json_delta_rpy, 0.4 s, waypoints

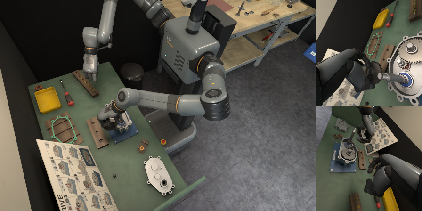R 535 -135 1015, 1 0 -100, 58 81 0, 7, tips 17 30 108, 25 63 109, 6 44 75, -13 40 66. L 580 134 970, 8 22 -97, -85 52 4, 10, tips 17 -26 109, 25 -62 109, 6 -45 63, -13 -42 57. Base. Camera 683 600 1807, -37 -44 -82, -85 52 10

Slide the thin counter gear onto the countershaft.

{"right": {"position": {"x": -0.3, "y": 0.0, "z": -0.4}, "thumb": {"thumb_x": 0.0, "thumb_y": 0.1, "thumb_z": 0.0}, "index": {"index_x": 0.3, "index_y": 0.0, "index_z": 0.0}, "middle": {"middle_x": 0.0, "middle_y": 0.0, "middle_z": 0.1}, "ring": {"ring_x": -0.1, "ring_y": 0.0, "ring_z": -0.7}}, "left": {"position": {"x": -30.5, "y": -51.5, "z": 9.3}, "rotation": {"roll": 0.4, "pitch": 0.6, "yaw": 0.6}, "grip": 0.00, "thumb": {"thumb_x": 1.4, "thumb_y": -6.5, "thumb_z": -3.8}, "index": {"index_x": -1.0, "index_y": 10.5, "index_z": -5.6}, "middle": {"middle_x": 0.0, "middle_y": 0.0, "middle_z": -0.1}, "ring": {"ring_x": 0.2, "ring_y": 0.4, "ring_z": 0.2}}}
